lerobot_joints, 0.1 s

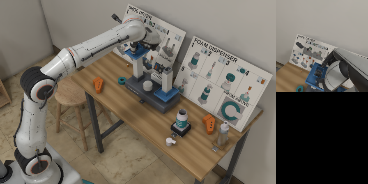R joints 8 14 75 8 67 -26, 722 40 1059, 0 36 -93, 100 -1 0, 24, tips 21 35 176, 22 97 178, 9 63 89, -15 60 80, -31 60 72. Torso joints 324. Base. Camera -96 -792 1966, 48 50 -72, 70 -72 -3
{"j1.pos": 7.8, "j2.pos": 13.6, "j3.pos": 75.4, "j4.pos": 7.6, "j5.pos": 66.6, "j6.pos": -25.9, "grip.pos": 17, "thumb_x.pos": 21.1, "thumb_y.pos": 35.1, "thumb_z.pos": 176.3, "index_x.pos": 21.7, "index_y.pos": 96.9, "index_z.pos": 178.1, "middle_x.pos": 9.1, "middle_y.pos": 63.2, "middle_z.pos": 89.3, "ring_x.pos": -14.6, "ring_y.pos": 60.2, "ring_z.pos": 79.9, "little_x.pos": -31.4, "little_y.pos": 59.5, "little_z.pos": 72.4, "t1.pos": 324.5, "forward.pos": 0.0, "left.pos": 0.0, "turn_left.pos": 0.0}

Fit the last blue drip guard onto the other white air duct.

{"j1.pos": 7.8, "j2.pos": 13.5, "j3.pos": 76.3, "j4.pos": 8.1, "j5.pos": 65.8, "j6.pos": -26.0, "grip.pos": 6, "thumb_x.pos": 24.1, "thumb_y.pos": 67.4, "thumb_z.pos": 166.5, "index_x.pos": 26.4, "index_y.pos": 64.0, "index_z.pos": 167.2, "middle_x.pos": 9.1, "middle_y.pos": 62.6, "middle_z.pos": 89.9, "ring_x.pos": -14.9, "ring_y.pos": 60.6, "ring_z.pos": 79.9, "little_x.pos": -30.7, "little_y.pos": 59.2, "little_z.pos": 72.6, "t1.pos": 324.5, "forward.pos": -0.1, "left.pos": -0.1, "turn_left.pos": 0.0}
